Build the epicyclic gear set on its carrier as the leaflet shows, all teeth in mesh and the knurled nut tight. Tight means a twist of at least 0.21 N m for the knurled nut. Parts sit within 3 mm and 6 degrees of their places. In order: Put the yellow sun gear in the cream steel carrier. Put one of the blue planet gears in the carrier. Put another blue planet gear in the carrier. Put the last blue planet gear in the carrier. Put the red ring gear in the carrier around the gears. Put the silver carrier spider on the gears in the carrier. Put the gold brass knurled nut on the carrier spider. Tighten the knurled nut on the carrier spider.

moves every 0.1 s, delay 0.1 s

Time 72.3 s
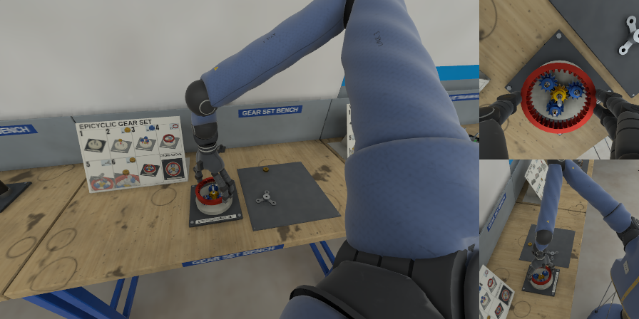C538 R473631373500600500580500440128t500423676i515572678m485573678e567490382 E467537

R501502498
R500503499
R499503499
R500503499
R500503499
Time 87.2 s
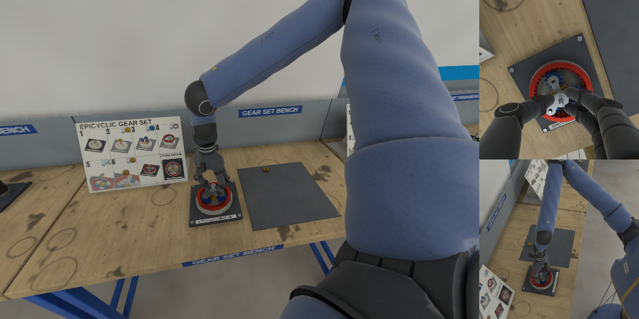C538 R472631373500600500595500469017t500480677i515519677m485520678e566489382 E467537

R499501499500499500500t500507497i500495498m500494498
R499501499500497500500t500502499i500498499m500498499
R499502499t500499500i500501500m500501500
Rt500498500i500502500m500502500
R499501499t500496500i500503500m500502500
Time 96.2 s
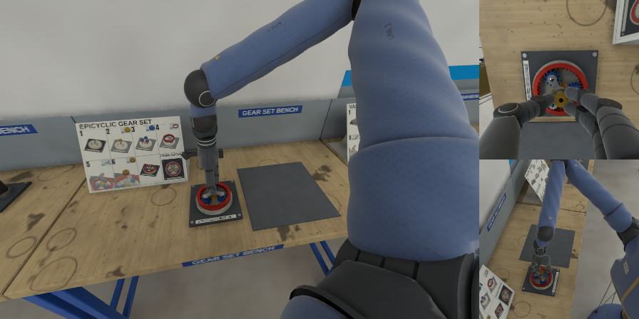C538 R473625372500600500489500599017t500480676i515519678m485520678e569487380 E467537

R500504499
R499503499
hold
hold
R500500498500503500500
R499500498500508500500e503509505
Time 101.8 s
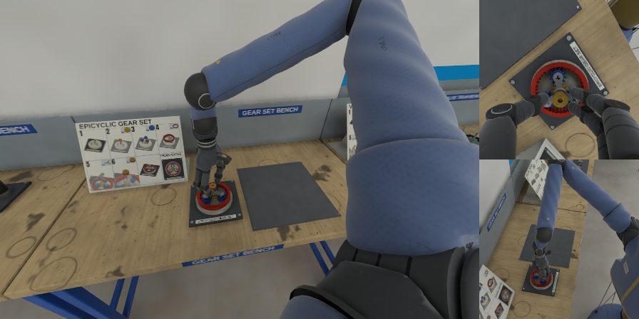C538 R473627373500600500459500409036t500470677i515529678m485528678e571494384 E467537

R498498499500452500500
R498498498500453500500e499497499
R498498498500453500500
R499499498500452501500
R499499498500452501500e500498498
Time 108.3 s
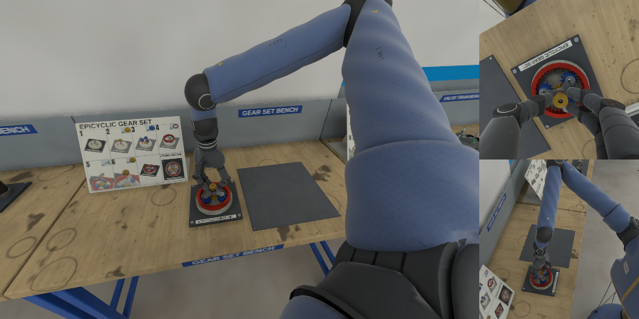C538 R473627372500600500403500523026t500476677i515524678m485525678e573500387 E467537

R500498499500452500500t500497500
R500499500500453500500
R499499500500453500500e500499500
R498499499500452500500
R498499500500452500500
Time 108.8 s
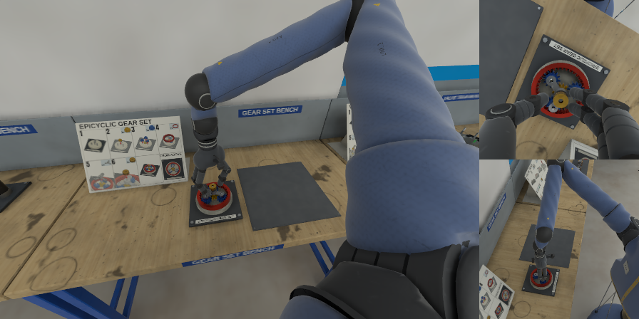C538 R473627373500600500422500437036t500470676i515528678m485528678e572498386 E467537

R499498499500453500500e500497499
R499498499500453500500
R499499499500453501500e501498498
R498499499500452501500e501499499
R499499498500452500500
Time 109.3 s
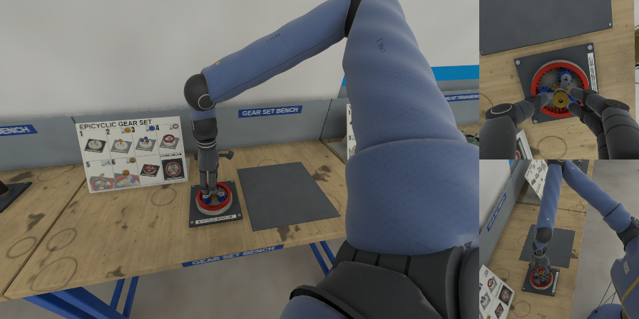C538 R473627373500600500502500400036t500470676i515528678m485528678e571495384 E467537

R498498498500453500500e498497499
R498498497500453500500
R499498498500452500500e500497498
R499499498500452500500
R499499497500453500500e500498499
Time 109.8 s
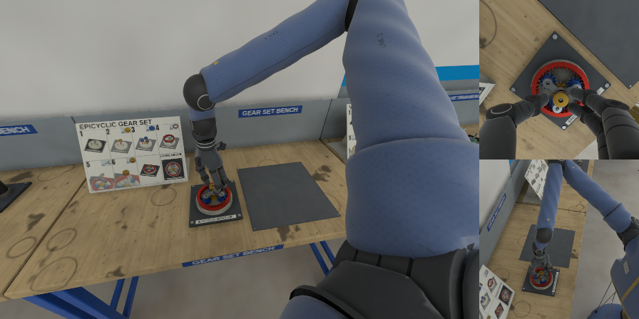C538 R472627373500600500581500441036t500470676i515528678m485528678e569492383 E467537

R499498497500453501500
R500498497500452501500
R500499497500452500500e500497499
R500499497500453500500
R500499498500453500500e500497498
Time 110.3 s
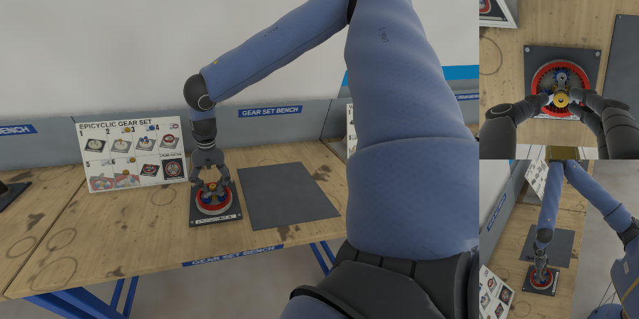C538 R472627372500600500593500536036t500470676i515528678m485528678e568488381 E467537

R500498498500452500500
R501498498500453500500t500504500i500495500m500496500e501497498
R501498498500453500500
R501499498500453500500t500504500m500496500e501497499
R501499498500453500500t500504500i500495500m500496500
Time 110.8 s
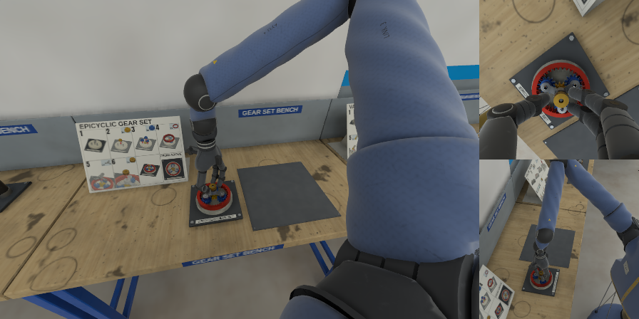C538 R472627372500600500538500593030t500473676i515525678m485526678e567485379 E467537

R501499499500459500500t500504500m500496500
R500498499500479500500t500504500i500495500m500496500
R499498498500502500500t500504500i500495500m500496500e506510505
R499499498500525500500t500504500i500499500m500501500e509518510
R499499499500541500500t500501499i500498499m500498499
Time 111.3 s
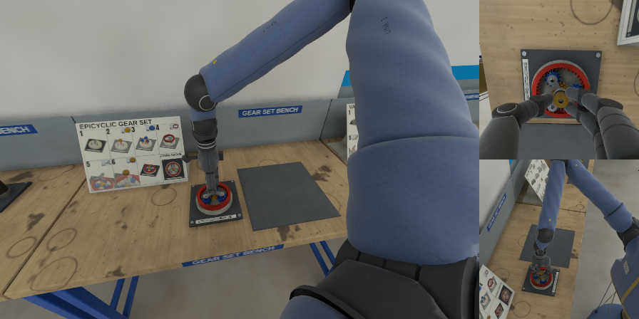C538 R473627372500600500488500599020t500478676i515520678m485522678e567484379 E467537

R499499499500547500500t500504498i500496498m500495498e504510506
R499499499501548500500t500507497i500493498m500492498
R499499499501548500500t500508497i500493498e504509504
R499499499500548500500
R499499499500547500500e504509505
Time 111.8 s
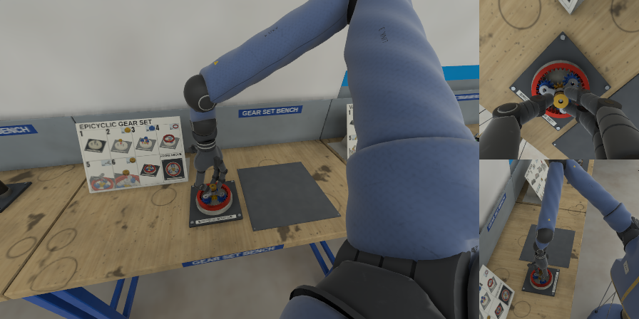C538 R472627372500600500567500574017t500480676i515518678m485520678e568489381 E467537

R499499499500547500500
R500499499500548500500e504509504
R500498499500548500500
R500499499500548500500e504509504
R500499499500547500500
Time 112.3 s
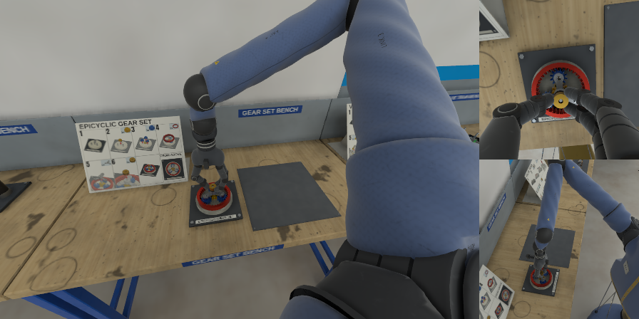C538 R472627373500600500600500493017t500480676i515518678m485520678e570492383 E467537

R500499499500547500500e504509504
R500499498500548500500
R500499499500548500500e504509504
R500499499500548500500
R500499498500548500500e503509503
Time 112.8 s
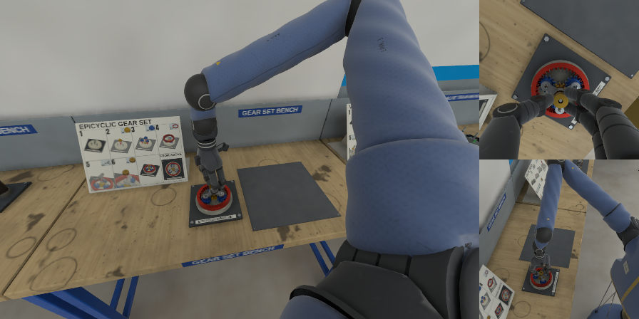C538 R472628373500600500556500417017t500480676i515518678m485520678e571495384 E467537

R500498498501547499500e503510504
R500499499501547500500
R500499498500548500500
R500498498500548500500e504507503
R500499498500547500500
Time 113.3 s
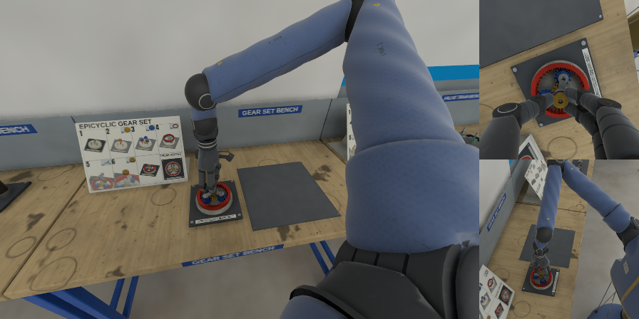C538 R473627373500600500460500408017t500479676i515517678m485519678e572498386 E467537

R500499498500547500500e505510504
R500499498500548500500
R500499498500548500500e502507502
R500499498501548500500
R500499498500548500500e502508502
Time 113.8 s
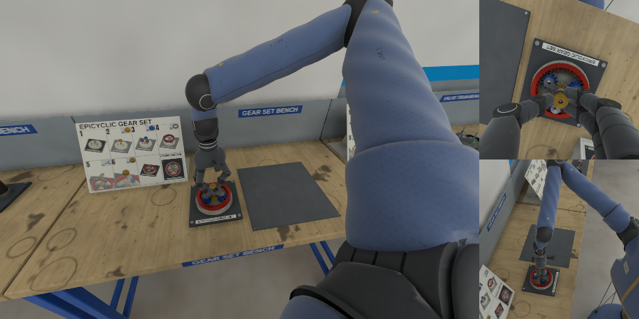C538 R473628373500600500406500467017t500479676i515518678m485520678e573501387 E467537

R500499498500547500500e505511504
R500499498500547500500
R499499498500547500500
R499499498500545500500
R499499498500538500500
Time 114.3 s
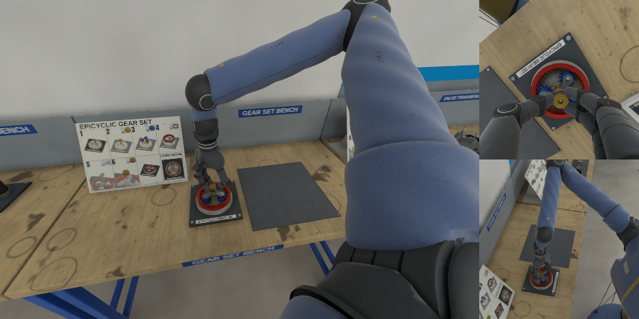C538 R473628372500600500420500561017t500480676i515518678m485520678e574503388 E467537

R500499498500521500500
R500499498500507499500
hold
hold
R501499499500497500500t500505499i500496499m500496499
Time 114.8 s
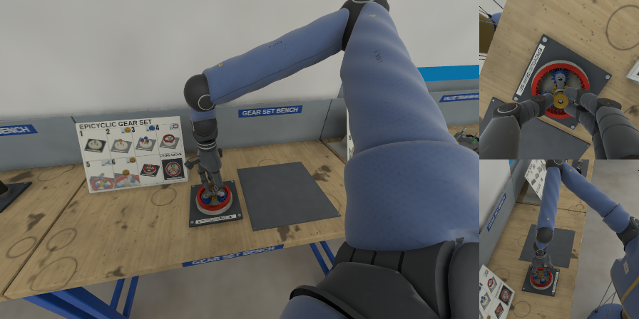C538 R473628372500600500440501580017t500480676i515518678m485520678e573503388 E467537

R501499499500492500500t500501500i500499500m500499500
R501499499500477500500t500499500i500501500m500501500
R501499499500461500500t500498500i500502500m500503500
R501499500500453500500t500496500i500503500m500504500e502499499
R500499500500452500500t500494500i500506500m500506500
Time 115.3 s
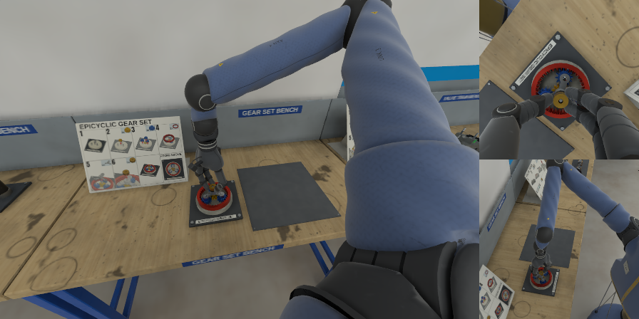C538 R473628372500600500417500556020t500478676i515520678m485521678e573501387 E467537

R500499500500452500500t500494500i500508499m500506500e501499499
R499498499500452500500
R499498499500453500500t500498500i500504500e500498499
R499498500500453500500t500499500i500501500
R499499500500452500500e500498499
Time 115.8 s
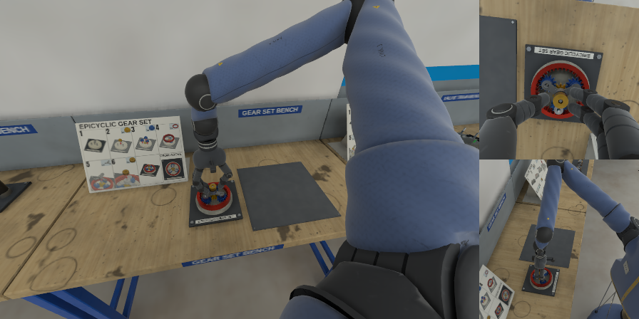C538 R473627373500600500405500468035t500471676i515529678m485528678e573498386 E467537

R499499500500452500500t500499500
R499499500500453500500e499497499
R498498499500453500500
R498498499500452500500e500498499
R499498499500452500500
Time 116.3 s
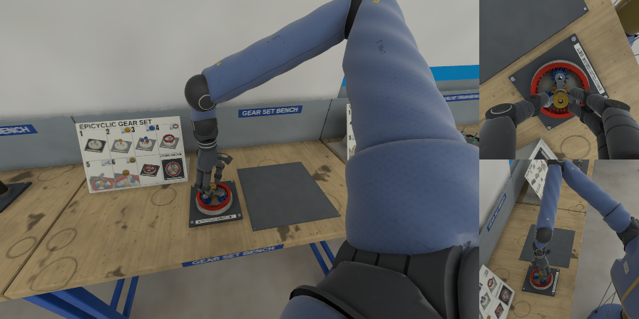C538 R473628373500600500476500403036t500470676i515529678m485528678e571495384 E467537

R499499499500453500500
R498499498500453501500e500497499
R498499497500453501500
R499498498501452500500e500498499
R499498498501452500500
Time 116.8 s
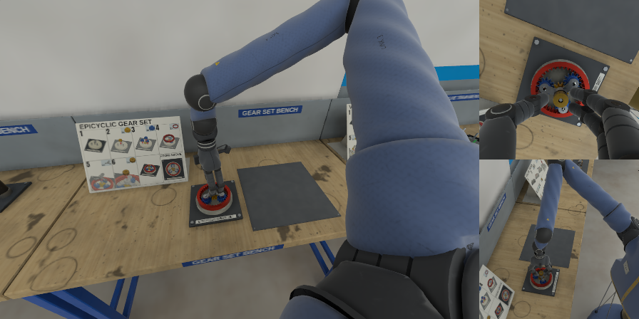C538 R472628373500600500554500416036t500470676i515529678m485528678e570492383 E467537

R499499498500453500500
R499498497500453500500e500497499
R499498497500452500500
R500499498500452500500e500498499
R500499498500453500500
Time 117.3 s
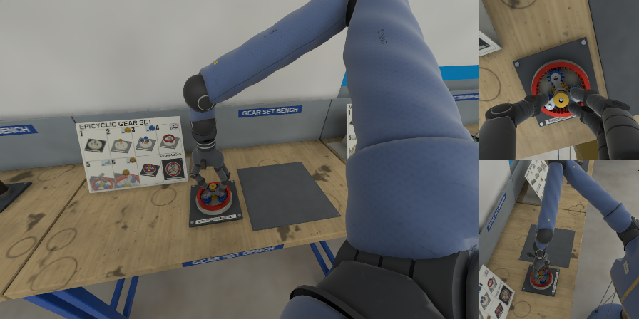C538 R472628373500600500600500492036t500470676i515529678m485528678e568489382 E467537

R500499497500453500500e501497498
R500498497500452500500
R501498497500452500500e501497498
R501498497500453500500t500504500i500496500m500495500
R501499498500453500500
